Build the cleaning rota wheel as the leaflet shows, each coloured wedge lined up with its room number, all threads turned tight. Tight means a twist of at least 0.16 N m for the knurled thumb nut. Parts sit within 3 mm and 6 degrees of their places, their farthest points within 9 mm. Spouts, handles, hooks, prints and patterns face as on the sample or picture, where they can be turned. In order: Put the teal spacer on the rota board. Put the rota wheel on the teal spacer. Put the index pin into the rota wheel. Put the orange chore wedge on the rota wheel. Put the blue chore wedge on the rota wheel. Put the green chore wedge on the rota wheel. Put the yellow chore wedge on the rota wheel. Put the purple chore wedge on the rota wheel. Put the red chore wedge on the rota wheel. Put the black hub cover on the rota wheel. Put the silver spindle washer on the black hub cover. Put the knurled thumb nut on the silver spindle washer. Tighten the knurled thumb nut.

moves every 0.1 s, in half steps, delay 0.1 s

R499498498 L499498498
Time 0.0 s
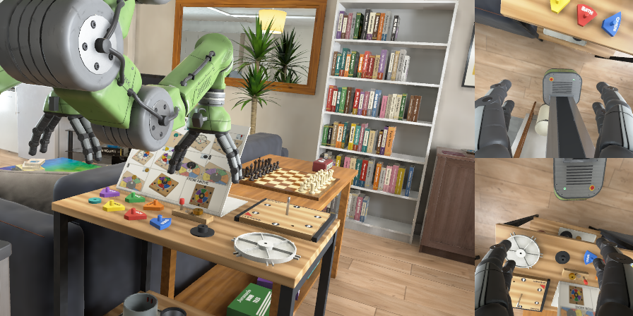C512 R484553466500600500403500523126t518426647i518574647m482574647r482426647e459518398 L399554480500600500597500477126t518574647i518426647m482426647r482574647e363517418

hold
L499500498
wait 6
R498500501 L498498499
R486506511t500506500i500494500m500494500r500506500 L483496507500494500500
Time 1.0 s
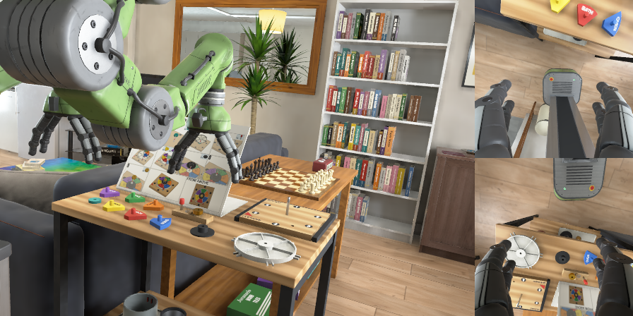C512 R484553466500600500403500523126t518426647i518574647m482574647r482426647e459518398 L399554480500600500597500477126t518574647i518426647m482426647r482574647e363517418

R472514525t500512500i500489500m500489500r500511500 L465494519500488500500
R453524544500504500500t500511500i500489500m500489500r500511500e502514528 L438496531500474500500
R438532561500506500500t500509499i500489499m500489499r500511499e499510539 L418498544502462501500
R425540574500508500500t500506500i500489500m500489500r500511500 L410498550502458501500
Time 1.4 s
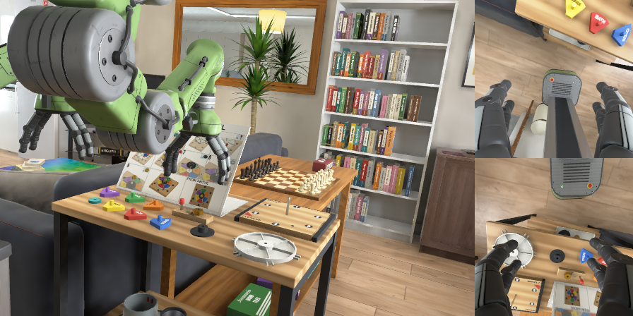C512 R477557473500600500403500524109t518438647i518562647m482562647r482438647e459520402 L391553485500600500600500490126t518574647i518426647m482426647r482574647e362516418

R417544579502510501500t500505500i500489500m500489500r500511500e492522560 L413500547500460500500e500498513
R414544583502510501500t500506500i500488500m500488500r500512500e494510534 L433502536500472500500e497502522
R415544581504510501500t500507500i500489498m500489498r500511498 L453504523501486502500
R417544581502510501500t500508500i500489494m500489494r500511494 L476502511
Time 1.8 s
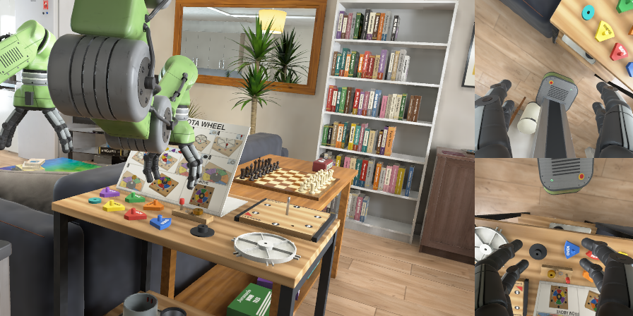C512 R460567490501600499405501530088t518445647i518549647m482549647r482451647e458522413 L375554494501600499599499514126t518574647i518426647m482426647r482574647e362516422

R416544583502510501500t500508500i500488488m500488488r500512488
R417544581504510501500t500508498i500488486m500488486r500512486 L501498498
R419546580504510501500t500509494i500496493m500496493r500504493
R425544574504510501500t500509491i500496495m500496495r500504495
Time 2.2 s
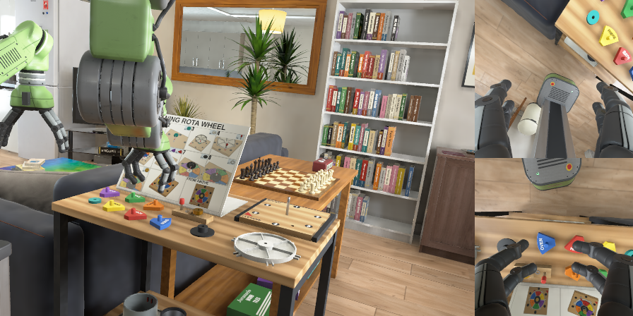C512 R443576507501600499407501537062t518455646i518533634m482533634r482467634e453524430 L373554496500600500599500515126t518574647i518426647m482426647r482574647e362517423

R434542566t500510488
R453536546504504501500t500510492i500497499m500497499r500503499
R471530527t500511499i500489495m500489495r500511495
R488516511t500498500i500500499m500500499r500500499
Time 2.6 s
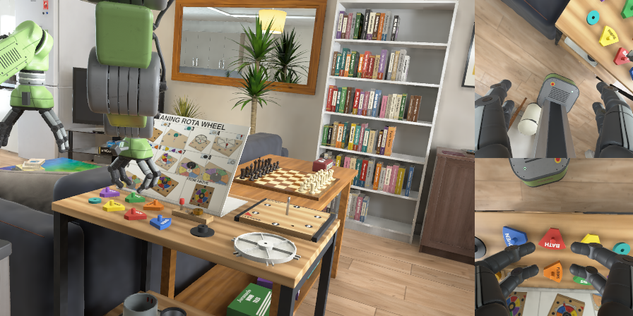C512 R431585519501600499409501541046t518468634i518531632m482531632r482469632e446522443 L373554496500600500599500515126t518574647i518426647m482426647r482574647e362517423

R498504501t500499497
hold
hold
Rt500501498
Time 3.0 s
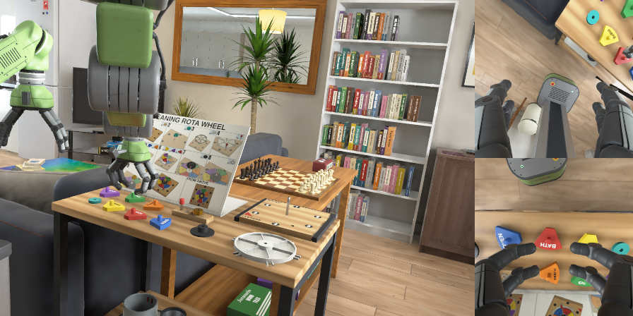C512 R430586520500600500409500541046t518469632i518530630m482530630r482470630e445522445 L373554495500600500599500515126t518574647i518426647m482426647r482574647e362517423

hold
hold
R503498497 L501498496
hold
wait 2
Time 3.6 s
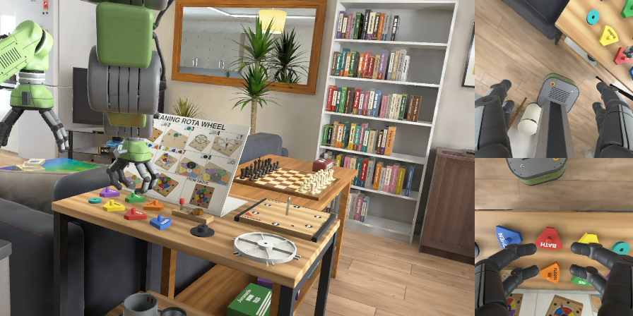C512 R430586520500600500409500541045t518469630i518531630m482531630r482469630e446522444 L373554495500600500599500515126t518574647i518426647m482426647r482574647e362517423

B501500501
B505498510
B514496526
B524493544
B532491558
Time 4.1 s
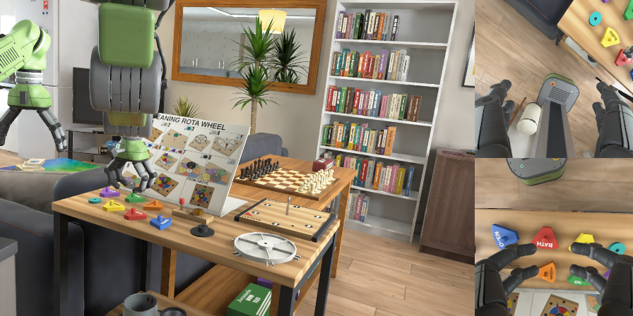C512 R427586522500600501408500538045t518469630i518531630m482531630r482469630e445522448 L370553496500600501598500518126t518574647i518426647m482426647r482574647e362517424

B535490565
B536490567
B533491560
R498496493 B526492548
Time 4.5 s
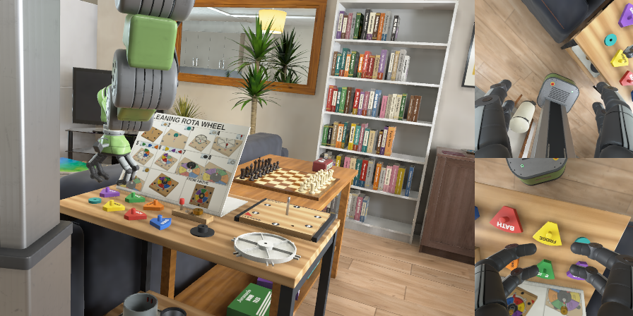C512 R409587538500600500402500522045t518469630i518531630m482531630r482469630e439522467 L358554502499600500594501535126t518574647i518426647m482426647r482574647e362517429

B516495532
B506498514
hold
hold
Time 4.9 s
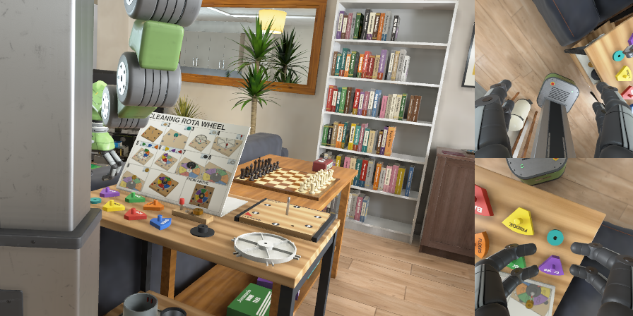C512 R397587545500600500401500511045t518469630i518531630m482531630r482469630e435523477 L350554504500600500590500545126t518574647i518426647m482426647r482574647e362517431

hold
hold
L503502505
hold
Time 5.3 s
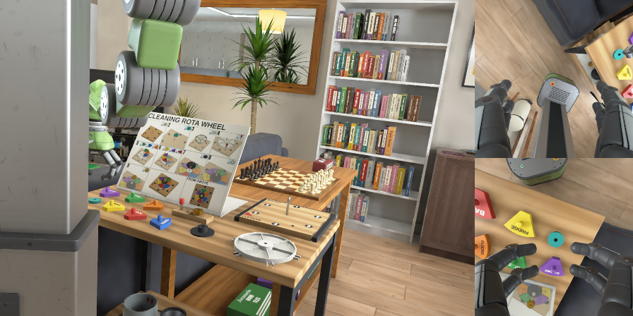C512 R397586544500600501401500512045t518469630i518531630m482531630r482469630e435522477 L350554503500600500590500544126t518574647i518426647m482426647r482574647e361517431

hold
hold
hold
hold
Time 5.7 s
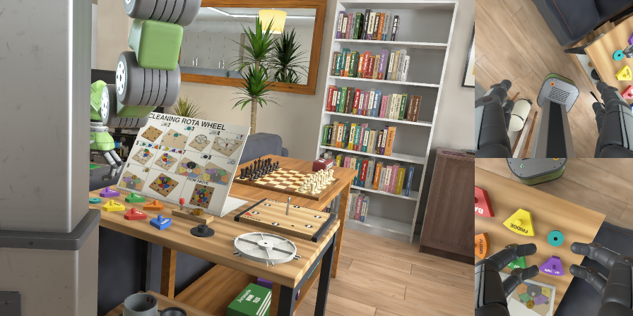C512 R397586545500600500401500512045t518469630i518531630m482531630r482469630e435522477 L350554503500600500590500544126t518574647i518426647m482426647r482574647e361517431

R502504501 L502504501
R502514501e499514502 L502514501e499516502
R501522498e499524502 L501522498e499524502
R501520496e500524500 L501520496e499522502
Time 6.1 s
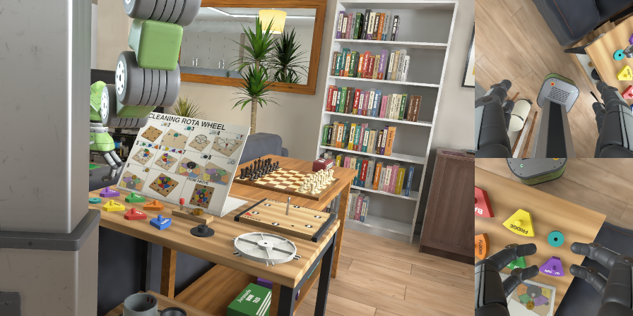C512 R397588545500600500401500512045t518469630i518531630m482531630r482469630e435523477 L350555503500600500590500544126t518574647i518426647m482426647r482574647e361518431

R501508498
hold
hold
hold
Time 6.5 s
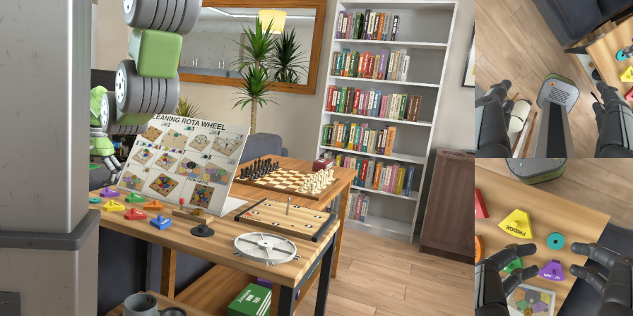C512 R397590544500600500401500512045t518469630i518531630m482531630r482469630e435526477 L350558503500600500590500544126t518574647i518426647m482426647r482574647e361521431

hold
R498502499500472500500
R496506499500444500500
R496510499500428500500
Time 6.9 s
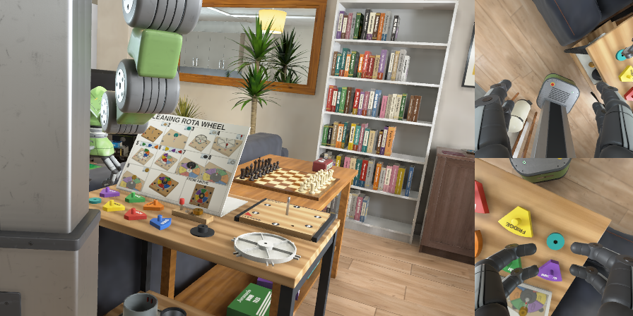C512 R397591545500600500400500499045t518469630i518531630m482531630r482469630e435526477 L350558503500600500590500544126t518574647i518426647m482426647r482574647e361521431

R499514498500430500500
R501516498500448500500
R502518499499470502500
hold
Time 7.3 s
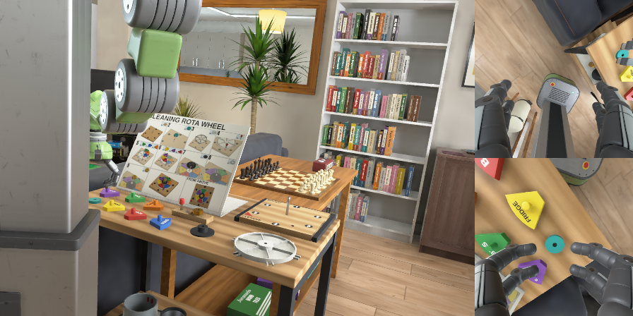C512 R396594545500600500409500458045t518469630i518531630m482531630r482469630e434526477 L350558503500600500590500544126t518574647i518426647m482426647r482574647e361521431

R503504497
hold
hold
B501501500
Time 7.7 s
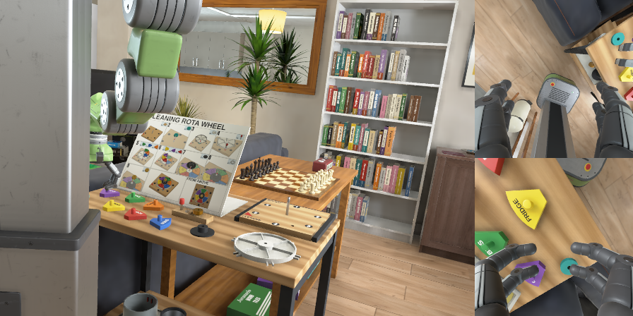C512 R396595544500600500411500455045t518469630i518531630m482531630r482469630e434526477 L350558503500600500590500544126t518574647i518426647m482426647r482574647e361521431

B505508500
B512519500
B516527500
R491502503 B516525500
